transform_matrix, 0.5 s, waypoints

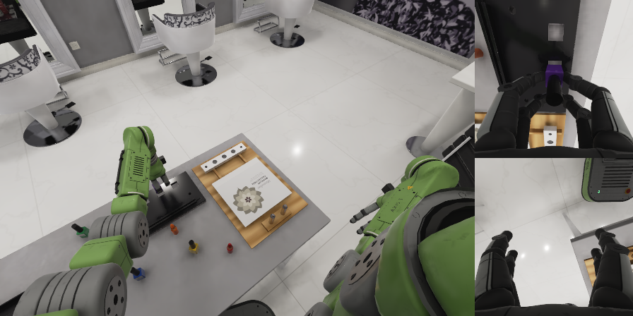R 268 -527 150, 0 0 -100, -1 100 0, 126, tips 18 -74 147, 18 74 147, -18 74 147, -18 -74 147. L 635 142 79, -1 0 -100, 94 35 -1, 21, tips 18 19 146, 18 -19 146, -18 -6 145, -18 6 145. Base. Head -15 52. Camera 106 -21 839, 59 -16 -79, -27 -96 0
right matrix: -1.000 -0.009 0.000 0.268 -0.009 1.000 -0.003 -0.527 0.000 -0.003 -1.000 0.150; gripper: 0.126; thumb: 0.018 -0.074 0.147; index: 0.018 0.074 0.147; middle: -0.018 0.074 0.147; ring: -0.018 -0.074 0.147
left matrix: -0.353 0.936 -0.005 0.635 0.936 0.353 -0.002 0.142 0.000 -0.005 -1.000 0.079; gripper: 0.021; thumb: 0.018 0.019 0.146; index: 0.018 -0.019 0.146; middle: -0.018 -0.006 0.145; ring: -0.018 0.006 0.145
base: 0.000 0.000 0.000
head: -0.269 0.907

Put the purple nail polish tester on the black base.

right matrix: -1.000 0.001 -0.003 0.268 0.001 1.000 0.002 -0.527 0.003 0.002 -1.000 0.150
left matrix: -0.356 0.935 -0.002 0.635 0.935 0.356 -0.001 0.141 -0.001 -0.002 -1.000 0.076; gripper: 0.008; thumb: 0.018 0.011 0.143; index: 0.018 -0.005 0.141; middle: -0.018 0.005 0.140; ring: -0.018 -0.005 0.140
base: 0.000 0.000 -0.001
